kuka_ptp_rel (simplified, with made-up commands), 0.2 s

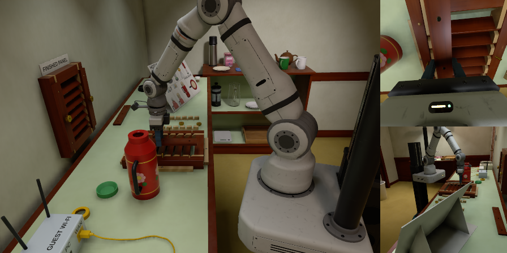R joints 15 30 112 0 38 149, 538 -124 890, 1 0 -100, 28 -96 0, 41. Torso joints 484. Base. Camera 107 694 1401, 31 -84 -44, -94 -33 -3

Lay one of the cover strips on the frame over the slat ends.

PTP_REL {A1 -2.56, A2 -0.78, A3 2.06, A4 -0.60, A5 -0.91, A6 3.55}
GRIP(31.4)
